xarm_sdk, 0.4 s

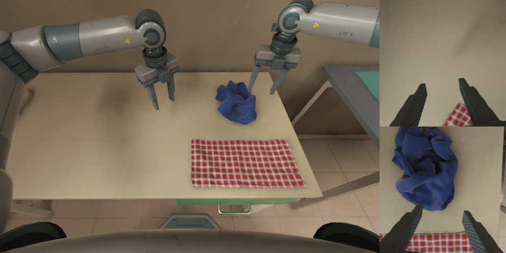R 622 -282 971, 0 0 -100, -18 -98 0, 74. L 563 98 964, 0 0 -100, 64 -77 0, 60. Base. Head 0 55. Camera 128 0 1423, 57 0 -82, 0 -100 0
right.set_servo_cartesian([622.1, -282.0, 971.0, -179.9, 0.0, -10.3])
right.set_gripper_position(495)
left.set_servo_cartesian([563.4, 98.5, 963.5, -179.9, 0.0, 39.6])
left.set_gripper_position(399)
base.move(0.0, 0.0, 0.0)
head.move(0.1, 54.9)

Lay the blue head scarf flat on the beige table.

right.set_servo_cartesian([640.8, -355.9, 925.1, -180.0, 0.2, -21.8])
right.set_gripper_position(414)
left.set_servo_cartesian([563.5, 97.9, 963.8, -179.9, 0.0, 39.6])
base.move(-0.1, 0.0, 0.0)
head.move(0.2, 54.9)
